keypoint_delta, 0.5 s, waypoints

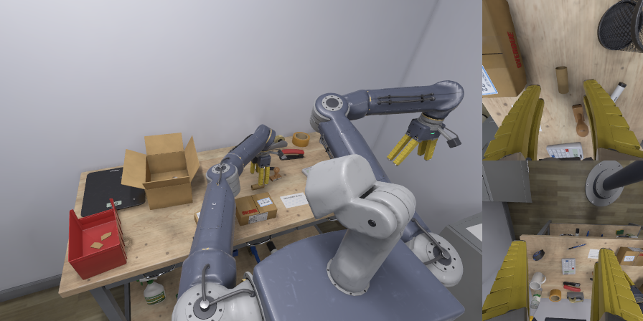R 624 514 713, 0 100 0, -96 0 -29, 110. L 123 799 916, 0 100 0, -36 0 93, 72. Camera 870, 3 61 80, 100 -5 0

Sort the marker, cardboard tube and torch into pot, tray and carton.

R500500500504500501496500498 L499560498509500478491500522
